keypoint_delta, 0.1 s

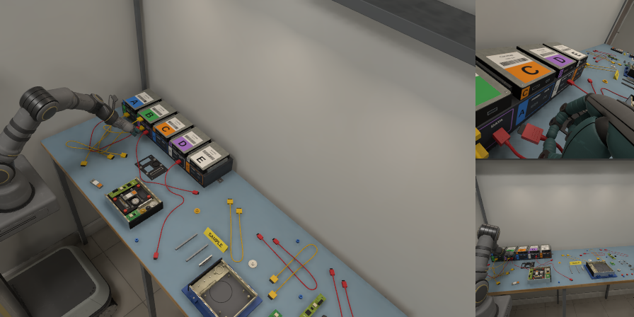R -332 1123 1200, 25 89 39, 83 1 -56, 0, tips 16 30 90, 18 41 92, 6 37 54. Base. Camera 1203, 7 72 70, 99 -10 0

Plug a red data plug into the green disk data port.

R517503524497500502505500497t500506497i499494496m500500499 B500500500
